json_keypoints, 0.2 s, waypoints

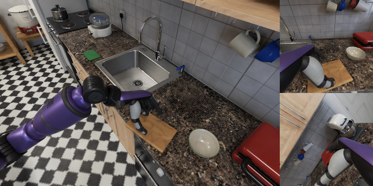R 707 -133 355, 52 84 -12, 78 -53 -32, 168, tips 26 -18 216, 37 182 218, 7 183 219, -22 184 213, -49 181 180. L 761 433 58, 14 -52 -84, -97 -26 0, 78, tips 27 -21 218, 26 -173 220, 11 -76 130, -18 -70 116, -37 -68 104. Camera 470 155 693, 42 54 -73, 80 -60 1
{"right": {"points": [643.8, -234.7, 370.1, 632.8, -83.4, 385.4, 780.2, -183.5, 325.4], "thumb": [26.2, -18.5, 216.2], "index": [36.9, 182.4, 218.3], "middle": [6.9, 183.1, 219.3], "ring": [-21.9, 183.8, 212.8], "little": [-49.1, 180.7, 180.0]}, "left": {"points": [744.3, 495.1, 159.0, 713.5, 420.2, 57.8, 808.0, 445.4, 57.6], "thumb": [26.7, -20.8, 217.7], "index": [26.3, -173.4, 220.1], "middle": [10.6, -76.2, 130.2], "ring": [-17.5, -70.0, 115.6], "little": [-37.3, -68.2, 104.4]}}

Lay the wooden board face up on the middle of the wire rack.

{"right": {"points": [643.7, -234.8, 370.1, 632.7, -83.5, 385.3, 780.2, -183.5, 325.4]}, "left": {"points": [744.3, 495.1, 159.0, 716.4, 421.0, 57.8, 805.1, 444.7, 57.6], "thumb": [26.7, -21.8, 217.7], "index": [26.3, -172.4, 219.2], "middle": [11.6, -76.3, 130.2], "ring": [-17.5, -71.1, 115.6], "little": [-36.3, -68.2, 104.4]}}
